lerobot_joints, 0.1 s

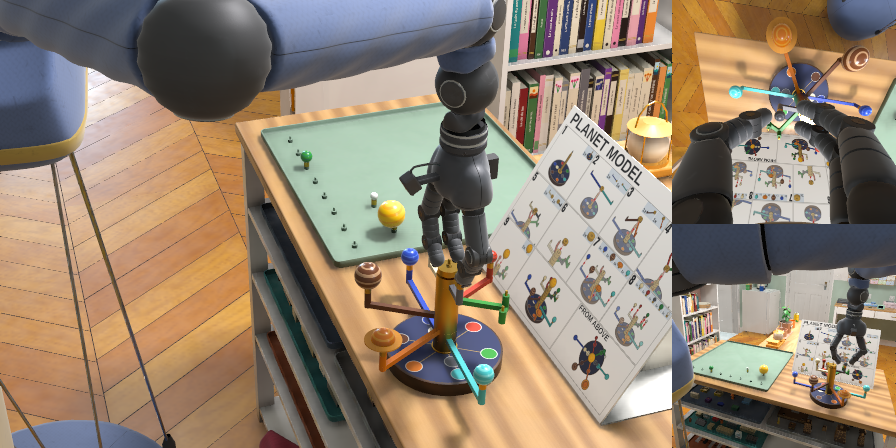R joints 111 66 -118 113 -77 4 35, 652 -474 204, 0 2 -100, -18 98 2, 31, tips 0 -27 176, 15 26 178, -15 26 178. Torso joints 773. Base. Camera 273 -1669 1047, 15 83 -53, 98 -18 -1
{"j1.pos": 110.6, "j2.pos": 65.9, "j3.pos": -118.5, "j4.pos": 113.0, "j5.pos": -77.2, "j6.pos": 4.0, "j7.pos": 35.1, "grip.pos": 20, "thumb_x.pos": 0.0, "thumb_y.pos": -27.4, "thumb_z.pos": 176.3, "index_x.pos": 15.2, "index_y.pos": 26.0, "index_z.pos": 178.1, "middle_x.pos": -15.2, "middle_y.pos": 25.8, "middle_z.pos": 178.1, "t1.pos": 772.6, "forward.pos": 0.0, "left.pos": 0.0, "turn_left.pos": 0.0}

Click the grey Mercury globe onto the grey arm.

{"j1.pos": 110.8, "j2.pos": 65.2, "j3.pos": -120.7, "j4.pos": 112.6, "j5.pos": -76.3, "j6.pos": 2.9, "j7.pos": 35.1, "grip.pos": 20, "thumb_x.pos": 0.0, "thumb_y.pos": -27.9, "thumb_z.pos": 176.7, "index_x.pos": 15.2, "index_y.pos": 26.4, "index_z.pos": 178.2, "middle_x.pos": -15.2, "middle_y.pos": 25.0, "middle_z.pos": 177.7, "t1.pos": 772.0, "forward.pos": 0.0, "left.pos": -0.1, "turn_left.pos": 0.0}
